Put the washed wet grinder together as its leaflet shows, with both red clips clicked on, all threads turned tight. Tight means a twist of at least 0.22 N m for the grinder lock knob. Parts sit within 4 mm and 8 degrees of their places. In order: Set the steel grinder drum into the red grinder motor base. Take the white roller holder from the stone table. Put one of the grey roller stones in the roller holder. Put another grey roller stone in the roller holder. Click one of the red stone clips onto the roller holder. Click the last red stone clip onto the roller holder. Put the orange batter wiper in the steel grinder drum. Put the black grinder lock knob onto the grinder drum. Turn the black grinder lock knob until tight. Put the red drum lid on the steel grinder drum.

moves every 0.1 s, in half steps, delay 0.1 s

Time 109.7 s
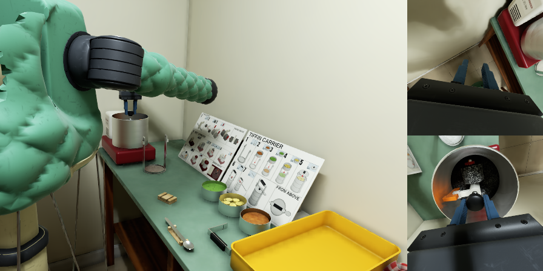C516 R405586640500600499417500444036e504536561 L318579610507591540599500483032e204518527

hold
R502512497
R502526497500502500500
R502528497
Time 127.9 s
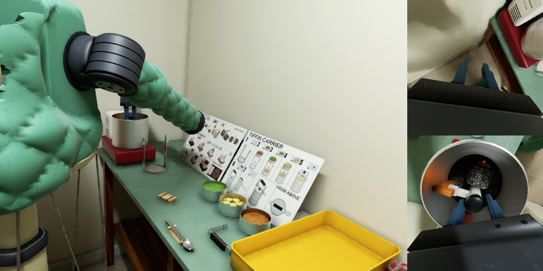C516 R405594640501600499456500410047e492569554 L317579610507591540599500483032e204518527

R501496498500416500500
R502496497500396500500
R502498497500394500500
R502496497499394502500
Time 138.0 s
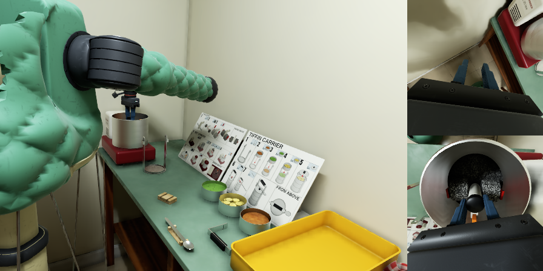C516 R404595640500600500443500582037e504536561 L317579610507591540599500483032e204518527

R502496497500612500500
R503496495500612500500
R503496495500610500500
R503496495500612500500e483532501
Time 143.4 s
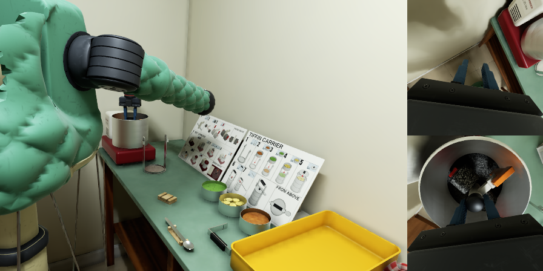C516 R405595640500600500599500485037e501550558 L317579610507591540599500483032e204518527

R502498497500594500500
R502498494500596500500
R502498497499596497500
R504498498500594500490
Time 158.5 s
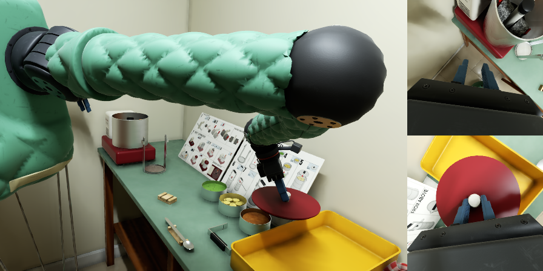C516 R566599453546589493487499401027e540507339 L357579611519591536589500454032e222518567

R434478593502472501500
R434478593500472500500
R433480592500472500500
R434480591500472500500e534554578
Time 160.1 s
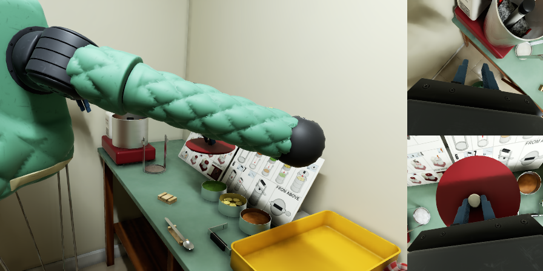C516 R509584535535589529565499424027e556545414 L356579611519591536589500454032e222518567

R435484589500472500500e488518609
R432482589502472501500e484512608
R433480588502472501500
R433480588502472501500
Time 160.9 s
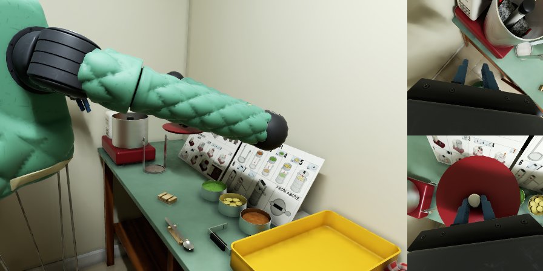C516 R480577575520589540590499457027e546548458 L356579611519591536589500454032e222518567

R434482586502472501500e460494593
R434482586502472501500e456494593
R431480587503472499500e454490592
R433484583503474499500
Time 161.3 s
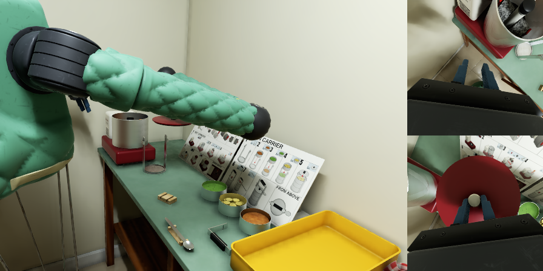C516 R465574595511590543597499477027e538546477 L356579611519591536589500454032e222518567

R432484585502474501500
R431484587500472500500
R432484585500472500500
R433484583502472501500
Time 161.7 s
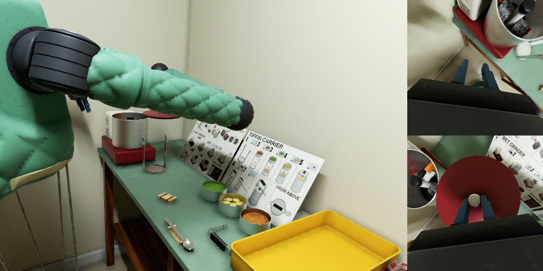C516 R450572614502590544600499498027e526544495 L356579611519591536589500454032e222518567

R432486582502472501500
R429488583502472501500
R429490583502474501500
R429492583502474501500
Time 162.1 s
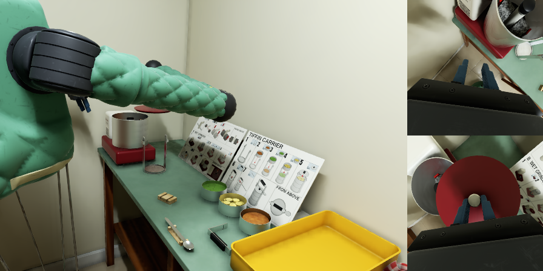C516 R434570633492590544598499519027e512541511 L356579611519591536589500454032e222518567

R428502573502472501500
R426534543502470501500
R437562510503472499500
R467546493502484501500
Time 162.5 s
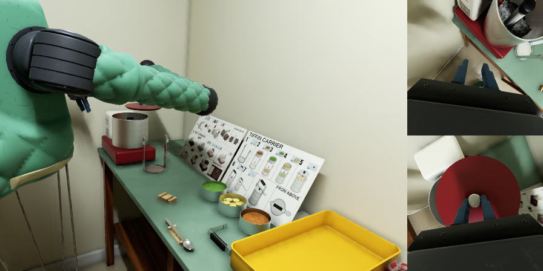C516 R418575646483590541592499539027e499543520 L356579611519591536589500454032e222518567

R489516491
hold
hold
hold
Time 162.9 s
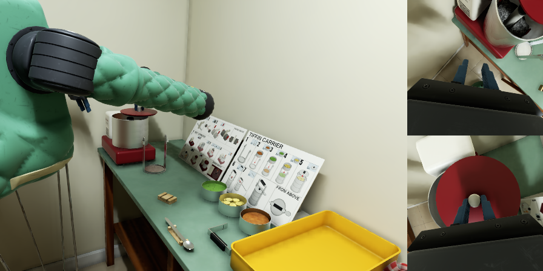C516 R415580646481589541590500544027e499545520 L356579611519591536589500454032e222518567

hold
hold
R503496495
hold
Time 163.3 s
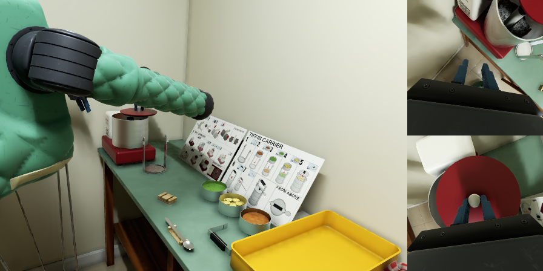C516 R415580646481589540590500544027e499545520 L356579611519591536589500454032e222518567

hold
hold
hold
R478494486
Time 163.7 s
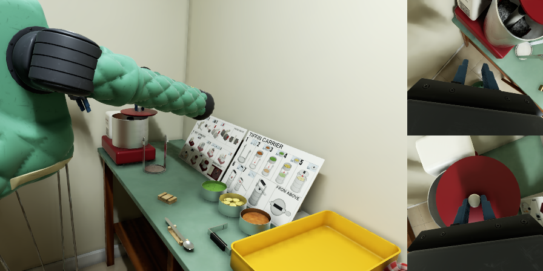C516 R416580645481589540590500543027e499545520 L356579611519591536589500454032e222518567

R458492476
R452494472
R458500473
R472512480
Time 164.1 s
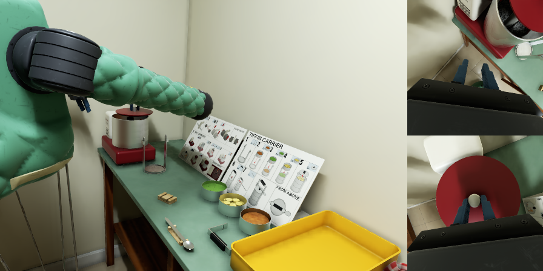C516 R407579641481589541590500543027e497546521 L356579611519591536589500454032e222518567

R491522492503498499500
R500524496
R502516497502500501500
R502504497
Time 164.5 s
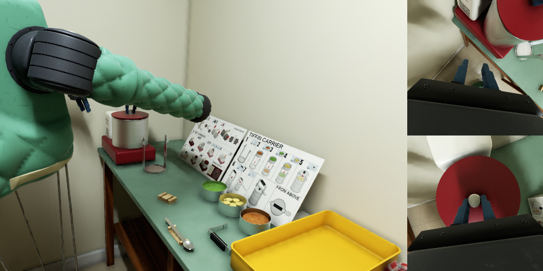C516 R405585640481589541590499544027e496549520 L356579611519591536589500454032e223518568

hold
hold
hold
R499498497500500500529
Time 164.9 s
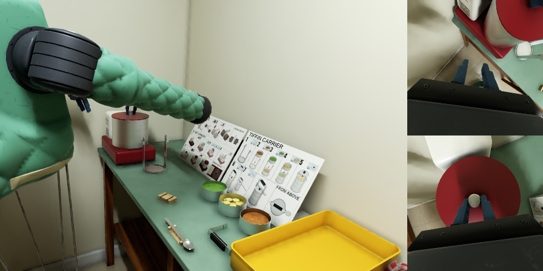C516 R405585640480589541590500544027e497549520 L356579611519591536589500454032e222518567

hold
hold
R500496496501500498500
R500490496
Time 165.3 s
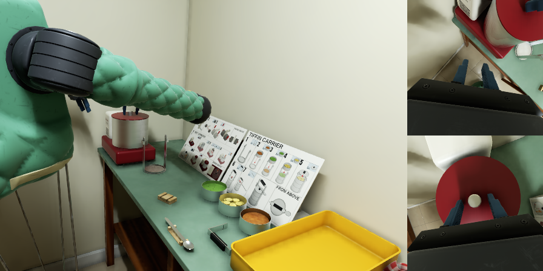C516 R405585640480589541590500544056e496549520 L356579611519591536589500454032e222518567

R503466492
R506438487
R509422482
R512424474
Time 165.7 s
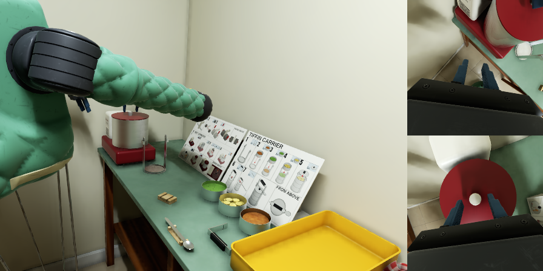C516 R405577639481589542590499544056e499544520 L356579611519591536589500454032e222518567

R518432457
R527434442
R528444440
R523452448
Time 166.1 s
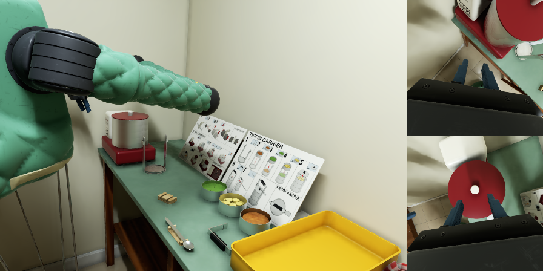C516 R410563629481589542590499544056e508538515 L356579611519591536589500454032e222518567

R511472471
R503490488
hold
hold
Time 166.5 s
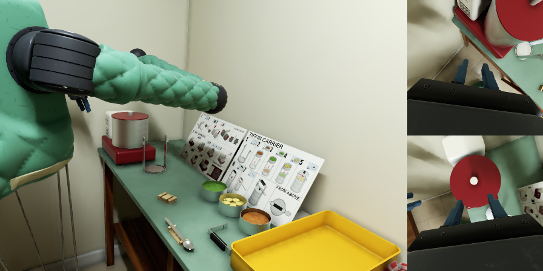C516 R412558624481589542590499544056e510537514 L356579611519591536589500454032e222518567

hold
hold
R503494495
R504494493
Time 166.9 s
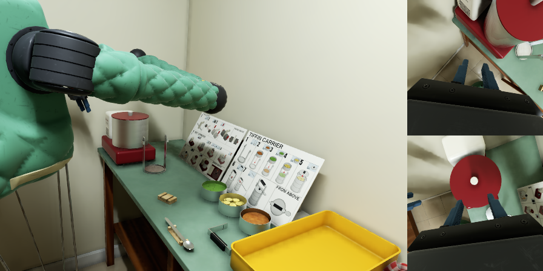C516 R412558625481589542590499544056e510537514 L356579611519591536589500454032e222518567

hold
hold
hold
hold
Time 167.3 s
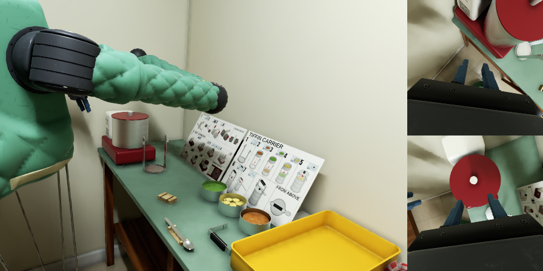C516 R412558624481589542590499544056e510537513 L356579611519591536589500454032e222518567

hold
hold
hold
hold
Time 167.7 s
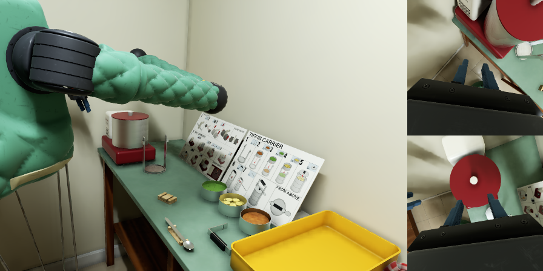C516 R412558624481589542590499544056e510537513 L356579611519591536589500454032e222518567

hold
hold
hold
hold
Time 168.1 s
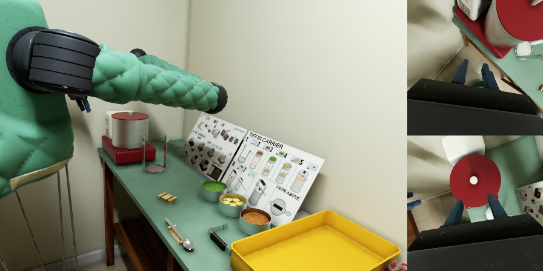C516 R412558624481589542590499544056e510537513 L356579611519591536589500454032e222518567

done
